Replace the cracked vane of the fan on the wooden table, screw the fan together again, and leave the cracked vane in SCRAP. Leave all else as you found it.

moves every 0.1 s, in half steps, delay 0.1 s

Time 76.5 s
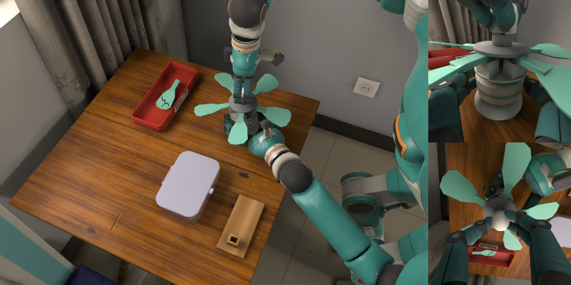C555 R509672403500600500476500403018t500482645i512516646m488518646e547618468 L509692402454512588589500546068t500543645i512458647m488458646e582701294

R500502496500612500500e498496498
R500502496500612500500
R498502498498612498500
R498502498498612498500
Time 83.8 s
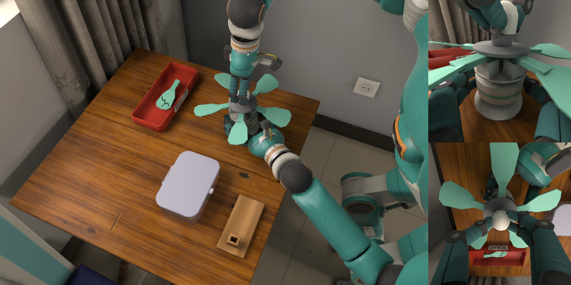C555 R509673403500600500455500411020t500482645i512519646m488518646e546619468 L508692402454512588589500546068t500543645i512458647m488458646e582701294

R502500498500618500500t500508497
R502500496498616500500i500495499
R500500496498616498500t500507498m500495499
R500500498498616498500e498496496
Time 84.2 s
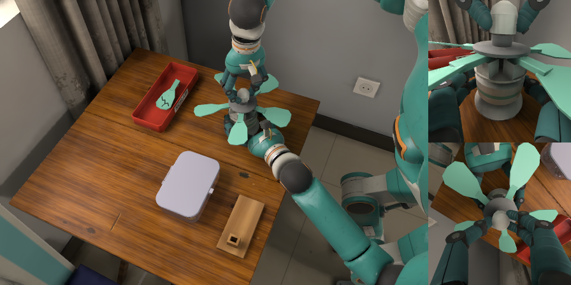C555 R509673403500600500402500478020t500482645i512519646m488518646e546618468 L508692402454512588589500546068t500543645i512458646m488458646e582701294

R500500498500616500500
R500500496500616500500t500506498i500496499
R498500496498616498500t500505498i500497499m500496498
R498502498498618498500m500497499
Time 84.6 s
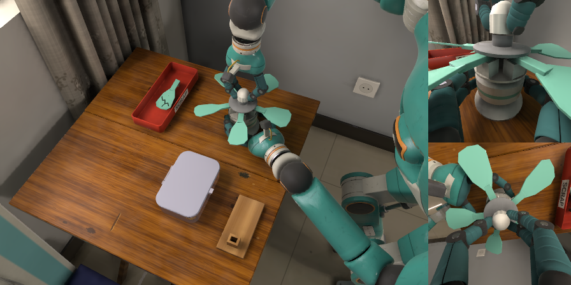C555 R509673402500600500421500561021t500481645i512519646m488519646e546618468 L509692402454512588589500546068t500543645i512458647m488458646e582701294

R498502498500618498500t500504499e498492498
R498500498500616498500t500505499m500496499
R496500498500608500500t500507498i500495498m500494498
R496500500500568500500
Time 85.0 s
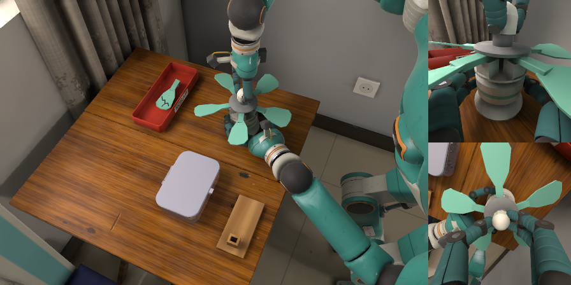C555 R509673402500600500497500600021t500481645i512519646m488519646e546617467 L509692402454512588589500546068t500543645i512458647m488458646e582701294

R498500500t500506498m500495499
Rt500505498i500496499
R500500500500500500500
hold
Rt500504499i500497499m500497499
Rt500501500i500499500m500499500
R498500500500492500500t500499500i500501500m500501500
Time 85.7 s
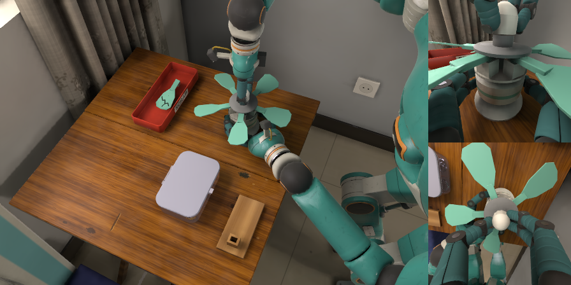C555 R509673402500600500517500599021t500481645i512519646m488519646e546618467 L509692402454512588589500546068t500543645i512458647m488458646e582701294

R498500502500452500500t500498500i500502500m500502500
R498500502500408502500t500497500i500503500m500504500
R500500502500388502500t500496500i500504500m500504500
R502502502500384500500i500502500e502496502
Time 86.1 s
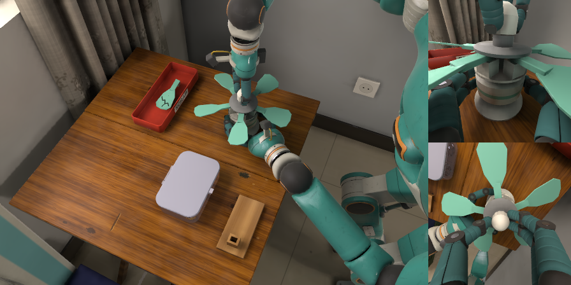C555 R508673402500600500481500598026t500478646i512521646m488521647e546618467 L509692402454512588589500547068t500543645i512458646m488458646e582701294

R502502502500384500500t500497500
R500500502500384502500i500501500
R500500500500384502500
R500500500502384502500
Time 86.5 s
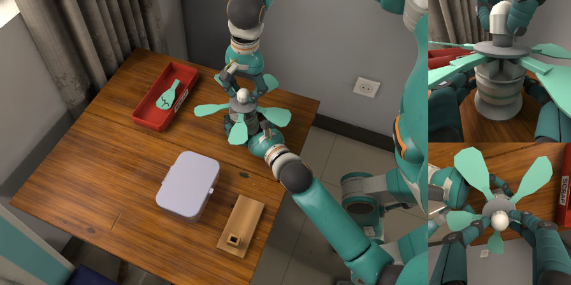C555 R509673403500600500412500547032t500475646i512524646m488524647e546618468 L509692402454512588589500547068t500543645i512458646m488458646e582701294

R500500500502384502500m500501500e500496502
R500500500500384502500
R500500500500384500500
R500500500500384500500
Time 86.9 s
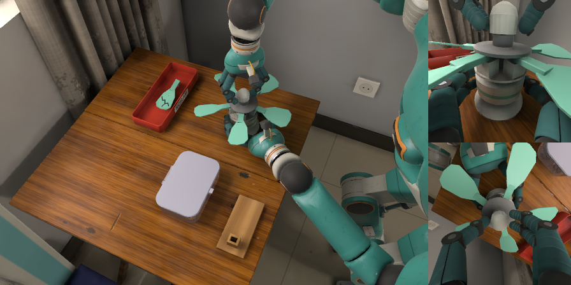C555 R509673403500600500407500462033t500474646i512524646m488525647e546618468 L509692402454512588589500547068t500543645i512458647m488458646e582702294

R500500500500384502500e502498502
R500500500500384502500
R500500500502384502500
R500502500502384502500
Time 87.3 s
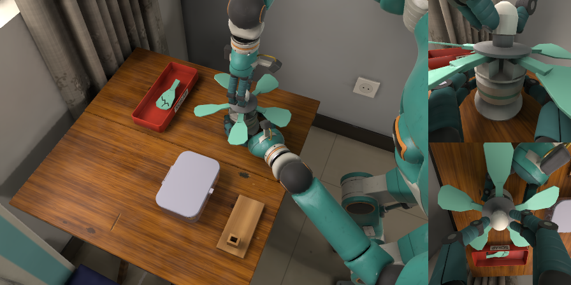C555 R509673403500600499470499405033t500474646i512524646m488525647e546618468 L509692402454512588589500547068t500543645i512458646m488458646e582701294

R500500500500382502500e500496500
R500500500500384500500
R500498500502384502500
R500500500500384502500
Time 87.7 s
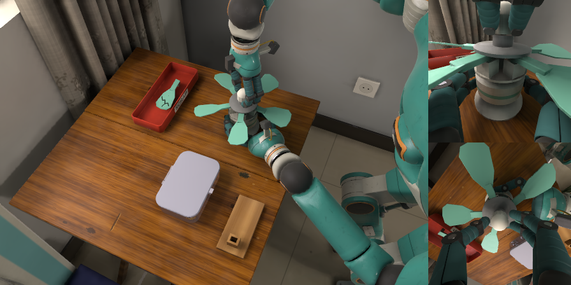C555 R509673403500600500555500417033t500474646i512524646m488525647e546618468 L509692402454512588589500547068t500543645i512458646m488458646e582702294

R500500500500384500500e500498500
R500500500502384502500
R500500500500384502500
R500500500500384500500
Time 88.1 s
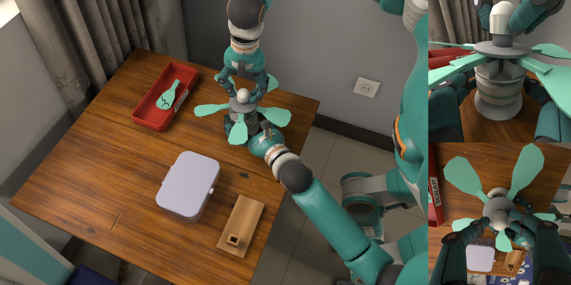C555 R509673403500600500599500490033t500474646i512524646m488525647e546619468 L509692402454512588589500547068t500543645i512458647m488458646e582701294

R500500500500384502500e500496498
R500500498500392502500
R500500500500432502500
hold
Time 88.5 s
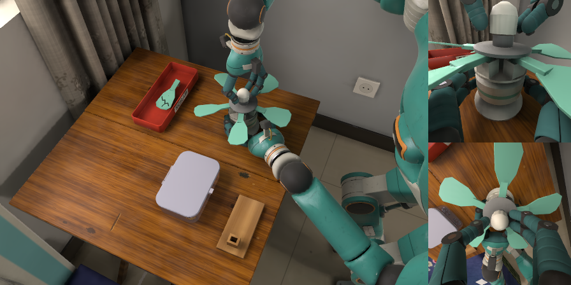C555 R509673403500600500573500569033t500474646i512524646m488525647e546619468 L509692402454512588589500547068t500543645i512458647m488458646e582701294

R500500500500496500500
hold
hold
R498498500t500505500i500497501m500496500
